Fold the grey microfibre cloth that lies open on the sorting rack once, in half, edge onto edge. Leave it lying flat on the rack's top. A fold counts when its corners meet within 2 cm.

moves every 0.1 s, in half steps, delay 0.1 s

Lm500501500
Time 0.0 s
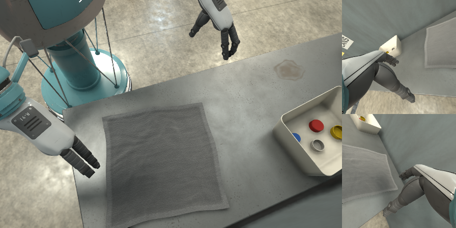C564 R456606280500600500579500438096t515488623i521606624m504606625e370585282 L531611357500600500421500562096t515512623i521394624m504394625e527588440

R501504506500502500500t500506501i500494501m500494500 L500504497500502500500t500494501i500506501m500506500
R502510511500506500500t500511501i500489501m500488500 L499510492500506500500t500489501i500511501m500512500
R503524525498512499500t500511501i500488501m500488500 L499520479498514499500t500488501i500512501m500512500
R506538542498520499500t500512500i500488500m500488500 L498532466498520499500t500487500i500512500m500512500
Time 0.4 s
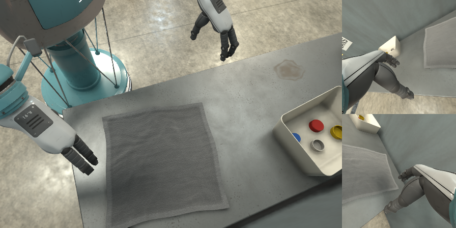C564 R456607282500600500577500436086t515496624i521597626m504598625e370586283 L531612356500600500423500564086t515504624i521403626m504402625e527589440

R506552558498528499500t500512500i500489500m500488500 L498544456498528499500t500488500i500511500m500512500
R509560567498534499500t500512500i500489500m500488500e547540518 L499552449497532498500t500488500i500511500m500512500
R510564573497536498500t500512500i500489500m500488500e554528511 L498558446497536498500t500487500i500511500m500512500
R510566573496536499500t500511500i500489500m500488500e561522509 L497560445496536499500t500489500i500511500m500512500
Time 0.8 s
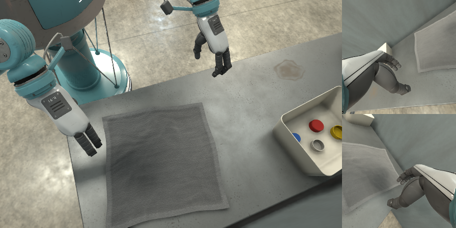C564 R458618294501600498561498421058t515510624i521583626m504583625e377594286 L531622346501600499438502578057t515489624i521417626m504417625e525591438

R510570570498536499500t500509500i500495500m500495500e569510505 L497562448496536499500t500501500i500501500m500501500
R509572567498536499500t500502500i500495500m500495500e580492498 L496564452496536499500t500490499i500507499m500504499
R507572560498534499500t500503500e586480495 L497564458497536498500t500499500i500504500m500503500
R506572552498532499500i500496499e592468495 L499562464497532498500t500496500
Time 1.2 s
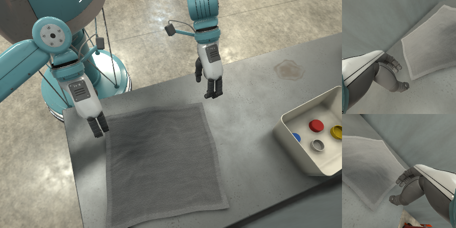C564 R460633308502600496539495408040t515519625i521574626m504574625e391596287 L530635336501600496461504592041t515480624i521426625m504424625e523594433

R504564538498528499500t501511498i500492498m500496499e580470500 L499554474496528499500t500493499i500505499m500503500
R502554524498524499500t500502500i500499500m500499500e558486509 L498546483496522499500t501480495i500513497m500506498
R501540516500516500500t500499500i500502501e534498511 L500534490498514499500t500501500i500499500m500501500
R500528510502506501500i500504501e518498506 L499524494t500507501m500499500
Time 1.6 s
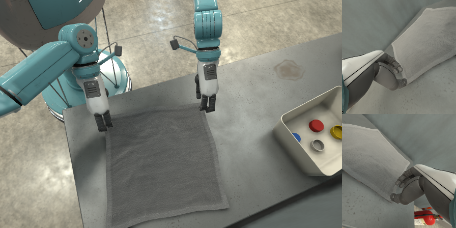C564 R461645315502600493521493402031t516525624i521569625m504571625e407591287 L530646331501600494478506597020t516468622i521435624m504430624e521596430

R500514507m500501500e509496502 L500512497500502500500m500497501
hold
R500502500
hold
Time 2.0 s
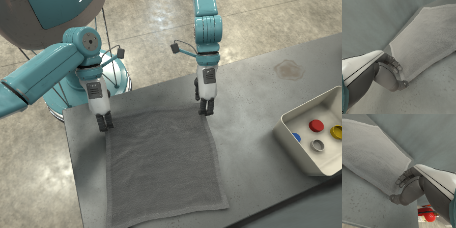C564 R461648316501600494520494402036t515521624i521572625m504572625e410591288 L530648330501600494480506598036t515479624i521428625m504428625e520596429

hold
hold
R500504503 L499504502
R500508503e508494499 L498510503
R500512503e511490498 L498512503
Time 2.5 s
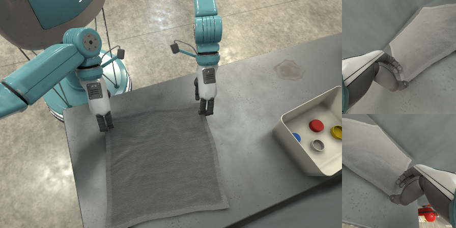C564 R461648317501600494520494402036t515521624i521572625m504572625e410591288 L530648330501600494480506598036t515479624i521428625m504428625e520597429

R502512501e511490498 L498512503
R499512502e508494499 L499510502
R500510500e508492499 L500512500
R500510500e508492499 L500512500
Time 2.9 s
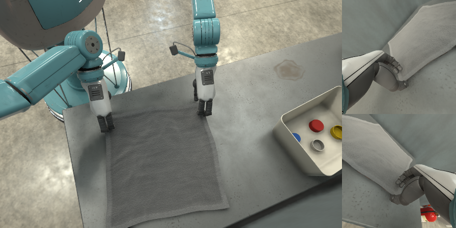C564 R461651317501600494520494402036t515521624i521572625m504572625e412589288 L530651331501600494480506598036t515479624i521428625m504428625e520598429

R500510500e508492499 L500510500
R500512500e508492499 L500512500
R500500500e497504500 L500500500
hold
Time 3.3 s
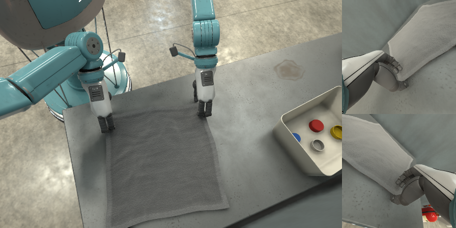C564 R461652317502600494520494402035t515522624i521572625m504572625e414587288 L530652331501600494480506598036t515479624i521428625m504428625e519598429

hold
hold
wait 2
R500502500t500505500i500495500m500495500 L500502500t500495500i500505500m500505500
R500504500e506492499 L500506500
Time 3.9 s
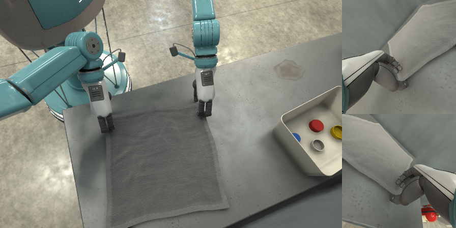C564 R461652317501600494520494402036t515521624i521572625m504572625e413588288 L530652331501600494480506598036t515479624i521428625m504428625e519598429

Ri500495500m500495500e506492499 Li500505500m500505500
Rt500504500i500495500m500495500 Lt500496500i500505500m500505500
Rt500504500i500495500m500495500 Lt500496500i500505500m500505500
Ri500494500m500495500 Li500505500m500505500
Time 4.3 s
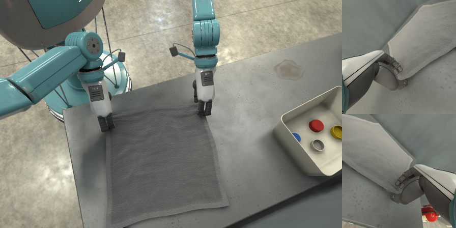C564 R461652317501600494520494402026t515525624i521567626m504566625e414587288 L530652331501600494480506598027t515475624i521434625m504433625e519598429

Rt500505500i500494500m500495500 Lt500496500i500505500m500505500
Rt500505500i500494500m500495500 Lt500496500i500505500m500505500
Rt500505500i500494500m500495500 Lt500495500i500505500m500505500
Rt500505500i500493499m500495500 Lt500495500i500506500m500505500
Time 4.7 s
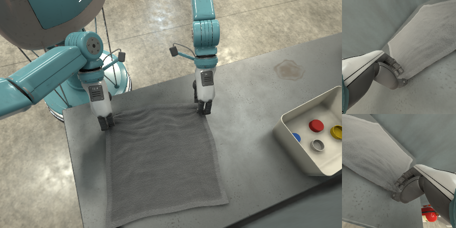C564 R461652317501600494520494402016t515529625i521560626m504560625e414587288 L530652331501600494480506598017t515472624i521440626m504440625e519598429

R500506500t500506500i500493499m500495500 Lt500495500i500506500m500505500
Rt500506499i500493499m500495500 Lt499495500i500506500m500505500
R499506502t500507499i500494499m500495500 Lt499494500i500507499m500505500
Rt500507499i500494499m500495500 Lt500495500i500508499m500505500
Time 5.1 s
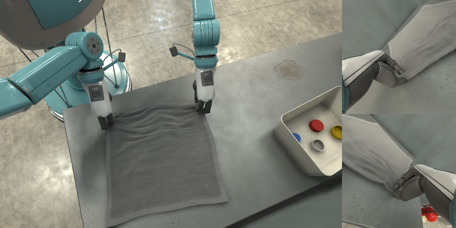C564 R461652317501600494520494402006t515533625i521554626m504555625e414587288 L530652331501600494480507598009t516468625i521445626m504445625e519598429

Rm500495500 Lt500497499i500503499m500506500
R499506502t500503499i500499500m500499500 L500506503m500506500
R498500503t501517494i499491496m500495497e504494498 L501500506t501486496i499509497m500503498
R498490506503500502500t503531487i498482492m501491495e511484496 L500490510t502471490i498517493m500506495
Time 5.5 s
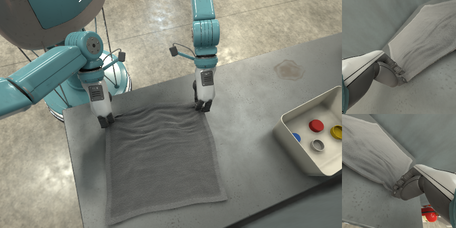C564 R461651317502600494520494402001t515534625i521550625m504551625e414587288 L530651331501600494480506598006t515470626i521448626m504450626e519598429

R498474513505500504500t505539479i497476486m501488493e519472495 L498472516500498500500t505458481i497525487m501509493
R497456523505498504500t505534481i497477487e528464496 L496454522t505458479i496525486m501511493
R494448538506500505500t506529483e540458503 L492448537
R494452551508500506500e552456511 L490452550501500498500
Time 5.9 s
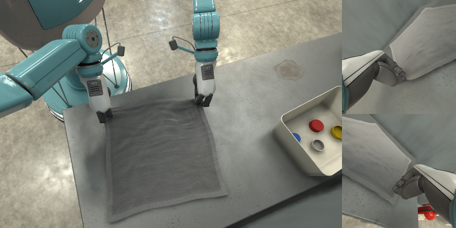C564 R460646320500600497521497402000t513546621i521547624m504547623e418582287 L529646334502600494479506598000t516465625i522451625m506451624e521597433

R493464562508500506500e559460522 L487464563m499511494
R491474568508500506500t507528484i497479488e563468533 L487476570
R491484568507500508500e562470537 L487486570500500500500
R490488563507500508500e558470539 L489490564t504459479m500512494
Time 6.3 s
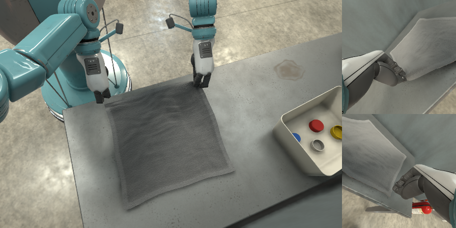C564 R458638332496600502521503402000t513546621i521547624m504547623e429574291 L527638346503600494479506598000t516465625i522450626m505451624e524594445

R493492552506500505500e547470533 L490490553
R494494541505500504500t505521488i498484491m501494497e537474528 L493494540500502500500i496527485
R497496528503500502500t503514492i499489495m500497499e525478519 L495496526
R497498518503500502500t502507496i500494497m500499500e516484512 L497498518
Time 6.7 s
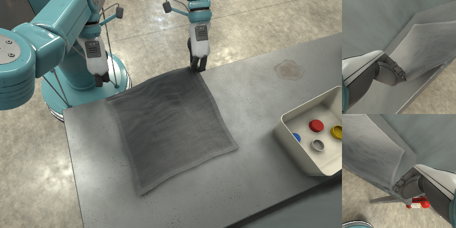C564 R456636343492600506521507402000t513547621i521548625m504547623e440568298 L525636357503600494479507598000t516464625i522450626m504451625e524592457

R500498507t500499499i499499500m499502501
Rt499492502i498506502m500503502
R500500500
Ri500502501
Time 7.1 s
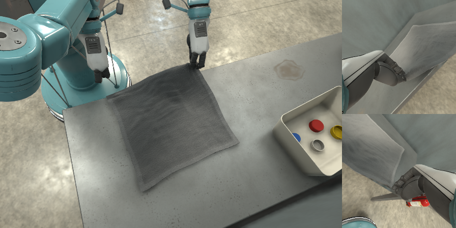C564 R456636346491599507521509403000t513547620i523548625m503549624e442566300 L524636360503600494480507598000t516464625i521450626m504451625e524591459

Rt500495501i501503501
R502502497500498500500t500494501i502506502m499503501
R504504491498496499500t500488502i502510503m498509501
R510508480495490496500t500484502i502517502m500515501
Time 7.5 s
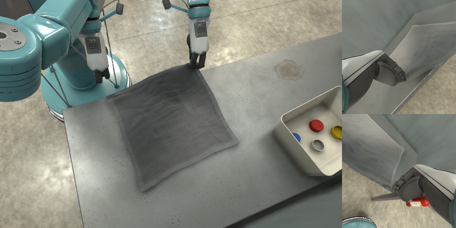C564 R456636346491599507521509403000t513541621i523551626m503551626e442566300 L524636360503600494480507598000t516464625i521450626m504451625e524591459

R514514468493484492500t501485501i500518501m500515500
R517520460493480492500t501490501i499514500m501511499
R519524459493478492500t501496501i499509499m501505499
R519528462492478491500t501499501i498502498
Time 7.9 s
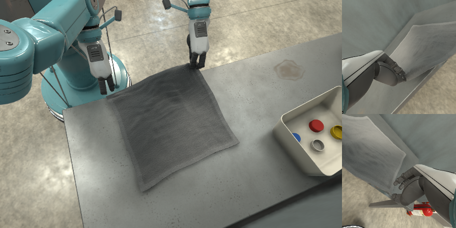C564 R459639340495600502531504405028t513525623i524568628m502567626e440564297 L524636359503600494480507598000t516464625i521450626m504451625e524591459

R515532471492480491500i498499498
R509534482493484492500t501501500m501500500
R503534492495486494500
R501530498i499499500
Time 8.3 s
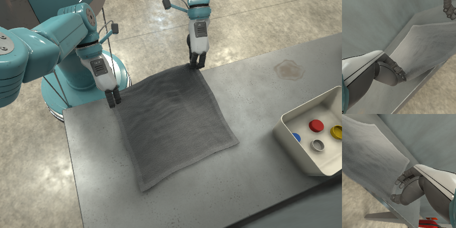C564 R462645333500600497544497410031t514524624i522570626m503569626e438564296 L524636359503600494480507598000t516464625i521450626m504451625e524591459

R500526500500496497500
R500520500
R499512502500500500500t501501501
hold
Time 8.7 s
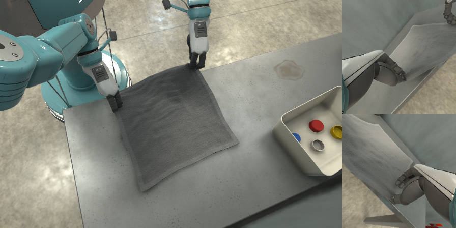C564 R463651333503600496548495412030t514524624i521569626m504569626e438567297 L524636359503600494480507598000t516464625i521450626m504451625e524591459

R500502500
Rt501500500
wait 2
R500504500t501505500i500493500m500494500
hold
R500504500i500492499m500494499
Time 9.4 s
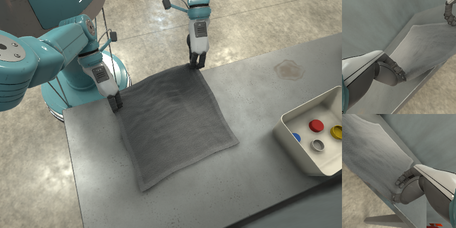C564 R463651333502600496548495412027t515526624i521567626m504568626e438567297 L524636360503600494480507598000t516464625i521450626m504451625e524591459

Rt500504500i500492499m500494499
Rt500504500m500495500
Rt500504500i500495500m500496500
Rt500504500i500495500m500495500
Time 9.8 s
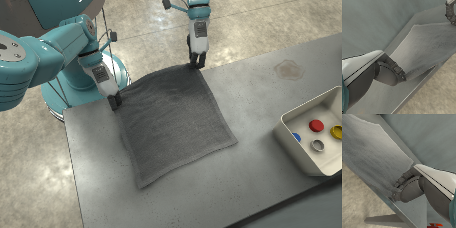C564 R463651333503600496548495412013t515531624i521558625m504560625e438567297 L524636360503600494480507598000t516464625i521450626m504451625e524591459

Rt500505500i500494500m500495500
Rt500506500i500493499m500495500
Rt500501500i500492499m500494500
Rt500501499i500492498m500494499
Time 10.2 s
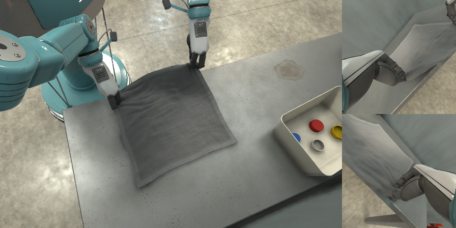C564 R463651333503600496548495412008t515533625i521555627m504556626e438567297 L524636360503600494480507598000t516464625i521450626m504451625e524591459

Rm500494499
Rt500503499i499498499m500499499
Rt501518495i498490496m501496498
R498496499t503531487i497482491m501492495 L499500502500498500500
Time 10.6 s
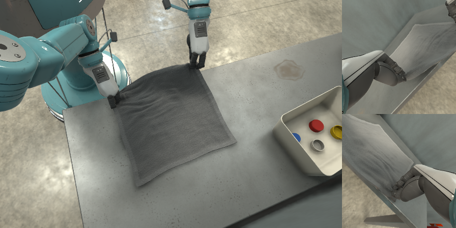C564 R463651333503600495548495412002t515533625i522550625m504550625e438567297 L524636360503600494480507598000t516464625i521450626m504451625e524591459

R501486496502500501500t505539480i497475486m501488493 L496500505501496498500
R503466492503502502500i497474486 L494500511501492498500
R503450492503502502500t505538480m501488493 L494500515501490498500
R503442492503502502500 L492500517501490498500
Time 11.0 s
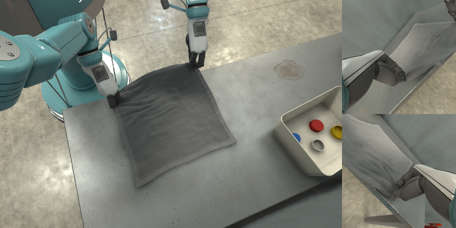C564 R463648332502600497547496412000t515536624i522550625m503549624e438565295 L524636361504600494477506597000t516464625i521450626m504451625e523591459

R504444495506502502500t505538480i496474486 L491500516501490498500
R502456497m502488494 L493500512501492498500
R501472498502500501500 L497500508
R501488498t505539480i496473486 L498500503500498500500
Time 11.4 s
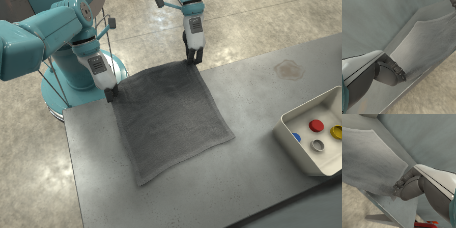C564 R463637331501600500546500411000t515537624i522550626m503549625e435556292 L522636364506600495470506595000t516464625i521450626m504451625e522592462

Ri496473485
R500500500t505540479m502488493
Ri496473485
hold
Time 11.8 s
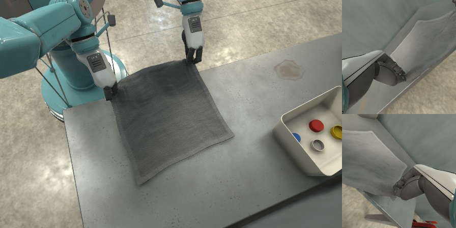C564 R463635331500600500546500411000t515537624i522550626m503548625e435555291 L522636364506600495470506595000t516464625i521450626m504451625e522592462

hold
R502494491m500487492 L504492491
R506484479 L510482480500498500500
R512468461 L519464459502496501500
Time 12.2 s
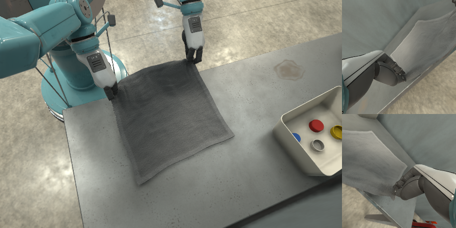C564 R464635330500600500546500411000t516537624i522550626m505549625e434555291 L522635364506600495470506595000t516464625i521450626m504451625e522592461

R518458446 L524450443502494501500
R523452437 L528442433502494501500m501512493
R522452434m502488493 L530444435500494503500
R524456433 L532448431500494503500
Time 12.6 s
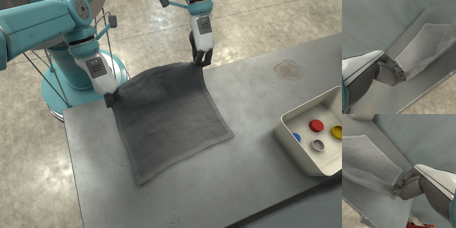C564 R467627320500600500546500411000t516537624i522550626m503548625e426546285 L527626353505600497466505594000t515464625i521450626m504451625e525591449

R524468428 L533458427502494501500
R527490428 L534484425502494501500
R529512429 L535512424502494501500
R530534435 L535540431502492501500
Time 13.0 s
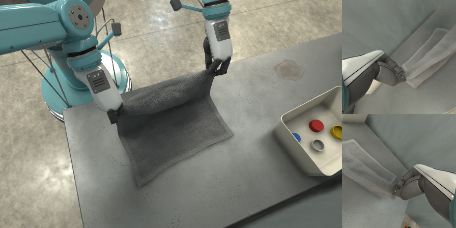C564 R472621306500600500546500411000t516537624i522550626m504548625e415540281 L534618338503600498462503593000t516464625i522450626m504451625e527587433

R528552441 L532556439500492500500
R526562449e508530499 L530568445499494502500
R525562454 L530572447499494502500e476506446
R524560455 L527570451500494500500
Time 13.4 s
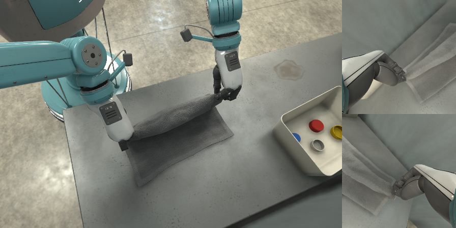C564 R478630293500600500546500411000t516537624i522550626m504548625e414546279 L540628325501600499458501591000t515464625i522450626m504451625e523589419

R521556459 L525562454500494500500
R518550463 L521558459500496500500
R516542469 L521550466500496500500
R512534474 L517538475
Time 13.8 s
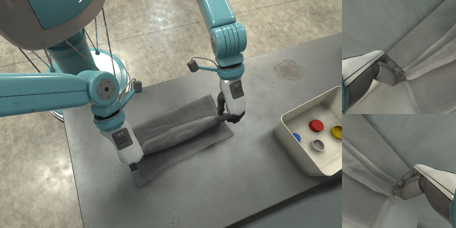C564 R483642285500600500546500411000t516537624i522550626m504548625e417552280 L545641315500600500454500589000t515464625i522450626m504451625e516588407

R510526480 L511530478
R507518488 L508522486
R505510494 L504512491
R502504497 L504504495
